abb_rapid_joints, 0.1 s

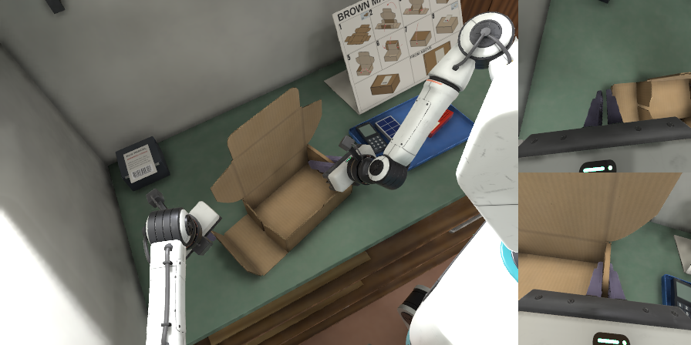R joints 111 20 -131 120 -145 70 -56, 548 -97 28, 80 -1 -60, -2 -100 0, 9. L joints 97 55 -89 93 94 -77 42, 560 263 87, 28 -20 -94, 3 -98 22, 10. Torso joints 295. Base. Camera 146 326 833, 50 -30 -81, -67 -72 -15
T_ROB_R: MoveAbsJ [111.5,19.6,-130.7,120.1,-145.1,70.4,-56.3], vmax, fine, tool0;
T_ROB_R: g_MoveTo 9.4;
T_ROB_L: MoveAbsJ [97.3,54.8,-89.5,92.6,93.8,-76.5,41.9], vmax, fine, tool0;
T_ROB_L: g_MoveTo 9.6;
Set_torso [295.2];
Set_base [0.0,0.0,0.0];

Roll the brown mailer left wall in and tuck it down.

T_ROB_R: MoveAbsJ [109.7,18.7,-132.0,120.6,-149.8,73.0,-53.4], vmax, fine, tool0;
T_ROB_R: g_MoveTo 7.6;
T_ROB_L: MoveAbsJ [95.9,56.4,-89.4,96.4,91.8,-73.2,53.1], vmax, fine, tool0;
T_ROB_L: g_MoveTo 25.2;
Set_torso [294.3];
